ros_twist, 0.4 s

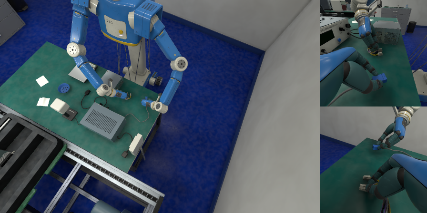R 381 160 24, -50 3 -87, 7 100 0, 0, tips 16 38 123, 17 50 123, 6 45 64. L 361 328 44, -58 -30 -76, -48 88 2, 5, tips 15 -32 124, 16 -60 125, 6 -45 62. Base. Camera 881 613 1297, -37 -12 -92, -40 92 5

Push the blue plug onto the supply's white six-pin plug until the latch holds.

right_twist: {linear: {x: 0.022, y: 0.014, z: 0.000}, angular: {x: 0.01, y: -0.01, z: -0.71}}
right_gripper: {position: 0.000}
right_thumb: {thumb_x: 0.001, thumb_y: 0.009, thumb_z: -0.002}
right_index: {index_x: 0.003, index_y: -0.009, index_z: -0.002}
right_middle: {middle_x: 0.000, middle_y: -0.002, middle_z: 0.004}
left_twist: {linear: {x: -0.013, y: -0.046, z: 0.008}, angular: {x: -0.01, y: 0.01, z: 0.70}}
left_gripper: {position: 0.000}
left_thumb: {thumb_x: 0.000, thumb_y: 0.000, thumb_z: 0.000}
left_index: {index_x: 0.000, index_y: 0.000, index_z: 0.000}
left_middle: {middle_x: 0.000, middle_y: 0.000, middle_z: 0.000}
cmd_vel: {linear: {x: 0.000, y: 0.000}, angular: {z: 0.000}}
